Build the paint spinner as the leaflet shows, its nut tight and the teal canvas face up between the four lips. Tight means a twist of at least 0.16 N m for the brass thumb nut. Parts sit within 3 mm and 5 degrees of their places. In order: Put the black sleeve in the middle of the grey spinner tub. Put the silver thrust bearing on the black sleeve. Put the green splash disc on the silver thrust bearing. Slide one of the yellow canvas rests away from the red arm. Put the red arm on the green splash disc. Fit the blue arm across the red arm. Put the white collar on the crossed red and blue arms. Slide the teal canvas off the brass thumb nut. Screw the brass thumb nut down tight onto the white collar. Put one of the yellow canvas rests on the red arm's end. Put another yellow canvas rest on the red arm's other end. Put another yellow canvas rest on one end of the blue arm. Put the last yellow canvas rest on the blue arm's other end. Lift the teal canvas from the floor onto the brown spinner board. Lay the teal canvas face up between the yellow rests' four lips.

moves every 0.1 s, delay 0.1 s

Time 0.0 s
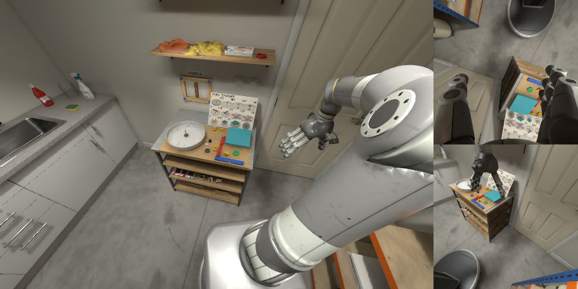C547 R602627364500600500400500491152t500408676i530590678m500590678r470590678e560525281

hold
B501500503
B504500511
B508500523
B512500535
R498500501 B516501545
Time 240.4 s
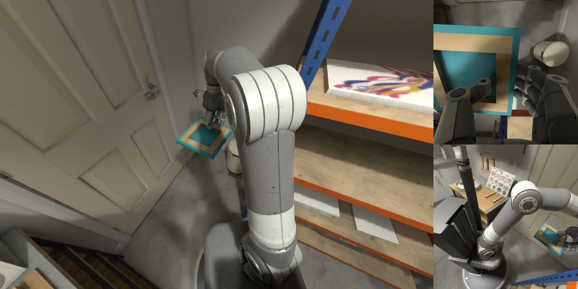C547 R496617395498600497549504587034t500470675i530528677m500528678r470528678e518532302

R500491500e500490501
R500494500e500496501
hold
hold
hold
B496500500
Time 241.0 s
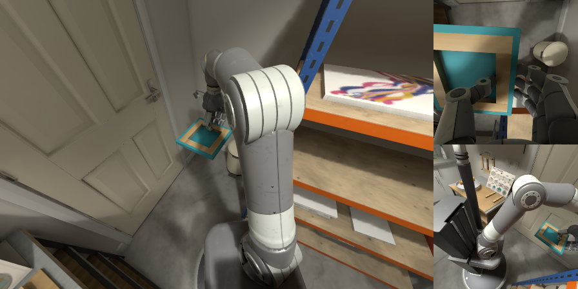C547 R496618395498600497549504587034t500470675i530528677m500528678r470528678e518531302

B484500500
B469500500
B456500500
B449500500
B448500500
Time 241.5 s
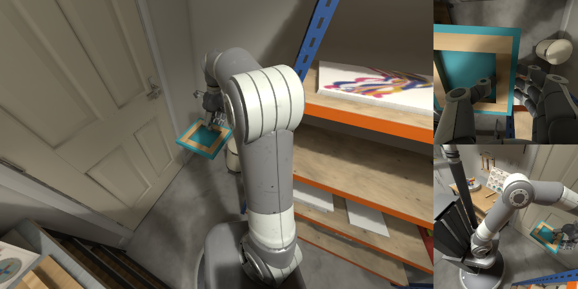C547 R496618395498600496549504587034t500470675i530528677m500528678r470528678e518531302

R500498499 B455500500
B466500500
B481500500
B494500503
B499500512
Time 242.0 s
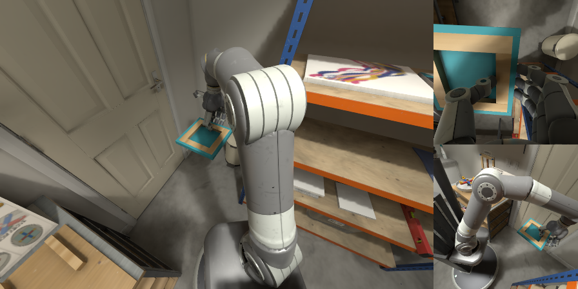C547 R496617395498600497549504587034t500470675i530528677m500528678r470528678e518530303

B499500524
B496500536
R499499499 B494500547
R499499499 B494500556
B493500564
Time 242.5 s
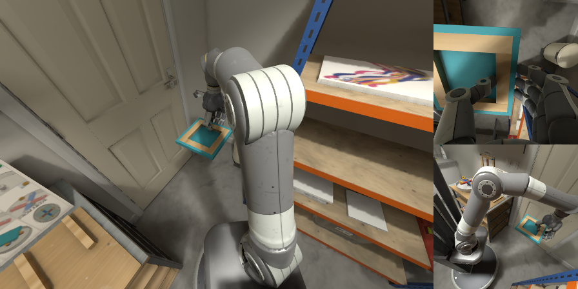C547 R496618395497600496549504587034t500470675i530528677m500528678r470528678e518531302

R499499500 B492499569
B492499573
B492499575
B491499574
B491499572
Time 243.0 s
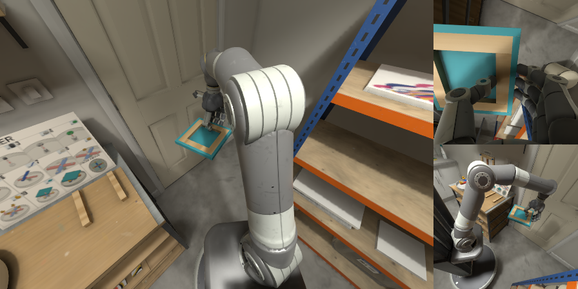C547 R496617395498600496549504587034t500470675i530528677m500528678r470528678e518531302

B492499567
B494499561
B494499553
R501499500 B495500544
B496500533
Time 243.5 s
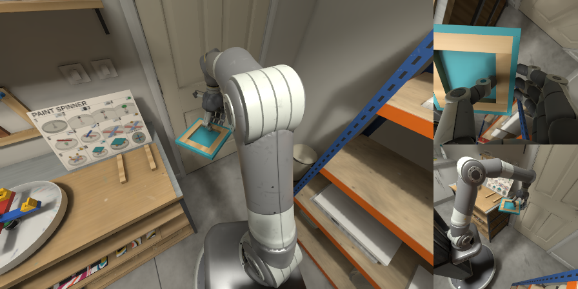C547 R496617395498600497549504587034t500470675i530528677m500528678r470528678e518531302

R502499501 B498500521
B499500509
B500500506
R501500500 B500500513
B500500523
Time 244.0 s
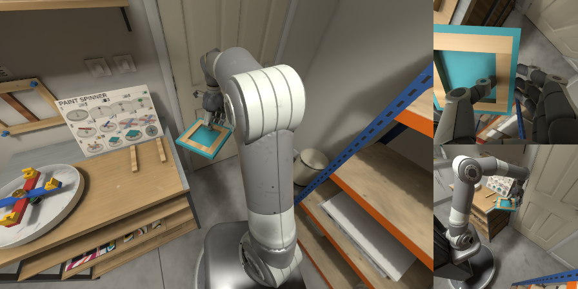C547 R496617395498600497549504587034t500470675i530528677m500528678r470528678e518531302

R499499499 B500500533
B500500543
R499499500 B500500551
B500500558
R499499499 B500500564
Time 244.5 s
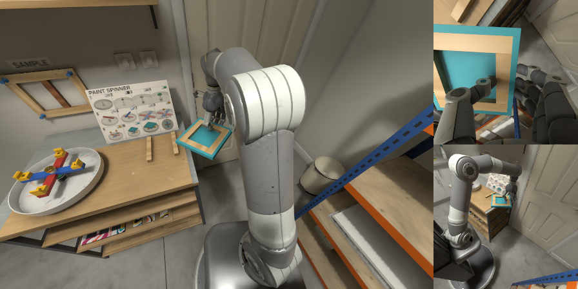C547 R496617395497600496549504587034t500470675i530528677m500528678r470528678e518531302

B500500570
B500500574
B500500576
B500500578
B500500578
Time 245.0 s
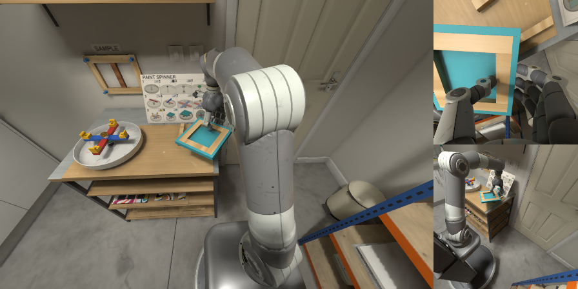C547 R496617395498600496549504587034t500470675i530528677m500528678r470528678e518531302

B500500578
B500500575
B500499571
B500499566
B501499560
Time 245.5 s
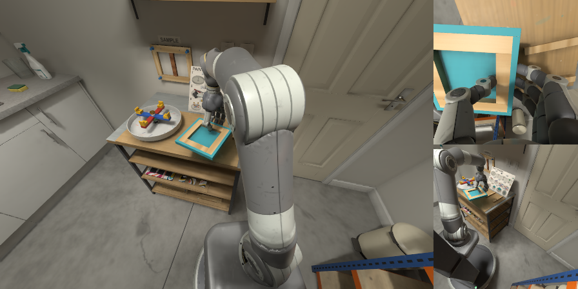C547 R496617395498600496549504587034t500470675i530528677m500528678r470528678e518531302

B501499553
B500499546
R501499500 B500499536
B500499526
R502500501 B500499517
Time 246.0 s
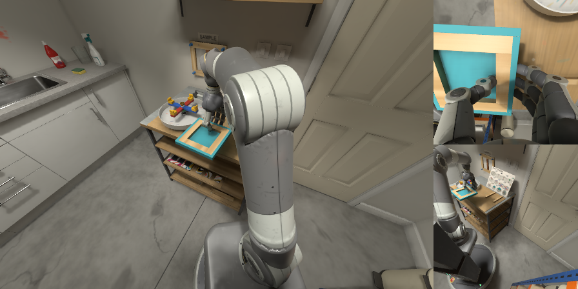C547 R496617395498600497549504587034t500470675i530528677m500528678r470528678e518531302

B500499508
R501499500
hold
hold
hold
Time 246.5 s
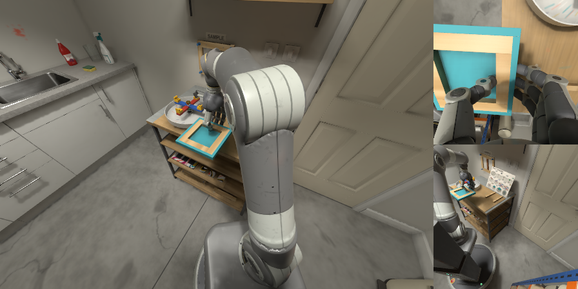C547 R496617395498600497549504587034t500470675i530528677m500528678r470528678e518531302

R503502502 B500500500
R507506505
R512511509
R516516512
R520520515
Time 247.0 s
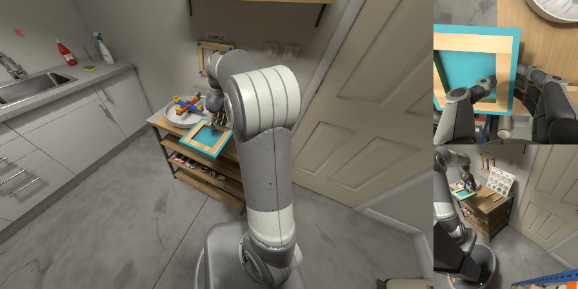C547 R500621398498600496549504587034t500470675i530528677m500528678r470528678e518531304

R522522517
R522522518
R521522517
R521524515
R518526513
